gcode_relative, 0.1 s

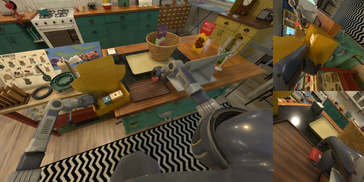R 624 -343 75, 7 2 -100, 97 24 7, 40, tips 15 13 125, 24 67 126, 6 68 125, -10 40 59, -21 41 53. L 551 170 23, 43 -12 -90, -8 98 -17, 4, tips 11 -37 121, 21 -56 124, 5 -55 126, -12 -55 122, -29 -56 109. Base. Head -17 51. Camera 107 -23 638, 60 -18 -78, -29 -96 0

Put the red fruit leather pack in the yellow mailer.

T1 G91 G1 X-2.4 Y7.0 Z11.3 A0.0 B0.0 C0.0 S25.2
T1 M100 (little) 0.2 -0.2 -1.2
T2 G91 G1 X0.0 Y0.0 Z0.0 A0.0 B0.0 C0.0 S0.0
